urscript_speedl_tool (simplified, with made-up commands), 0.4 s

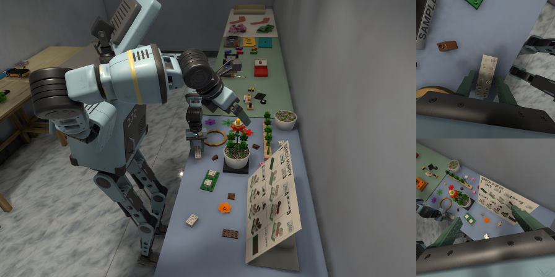R 57 423 642, 46 82 34, 59 0 -81, 110. L -90 942 1066, 2 98 -20, -100 0 -7, 47. Base. Camera 1753, -2 63 78, 100 3 0

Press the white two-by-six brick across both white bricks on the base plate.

right: speedl(in_tool([0.000, 0.000, 0.000, 0.00, 0.00, 0.00]), a=5)
right: rq_move(0)
left: speedl(in_tool([-0.004, 0.001, 0.019, 0.00, 0.00, 0.01]), a=5)
left: rq_move(147)
set_base([0.000, 0.000, 0.000])
